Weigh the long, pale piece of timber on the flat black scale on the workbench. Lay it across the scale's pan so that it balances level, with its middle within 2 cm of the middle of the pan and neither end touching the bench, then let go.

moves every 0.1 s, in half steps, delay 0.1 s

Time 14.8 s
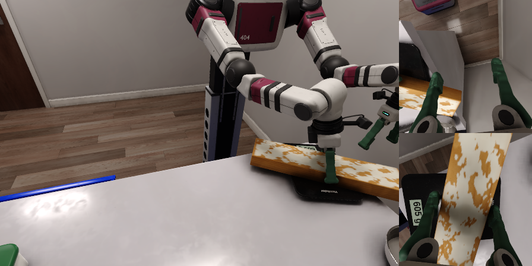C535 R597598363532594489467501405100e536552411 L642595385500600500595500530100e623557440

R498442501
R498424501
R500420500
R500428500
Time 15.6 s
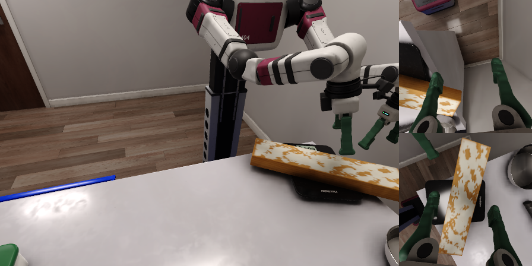C535 R597575363532594489467500405100e536544406 L642595385500600500595500530100e623557440

hold
R500500500
hold
hold
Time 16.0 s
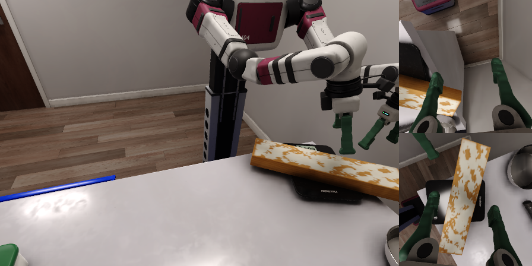C535 R597575363532594489467501405100e536543406 L642595385500600500595500530100e623557440

R500500500
hold
hold
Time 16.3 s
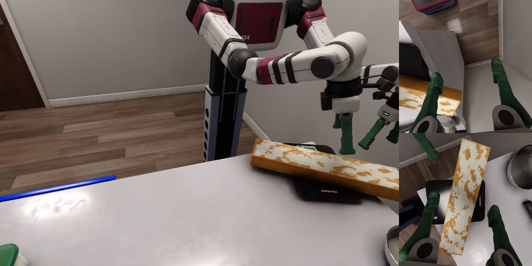C535 R597575363532594489467501405100e536543406 L642595385500600500595500530100e623557440

R500500500
done
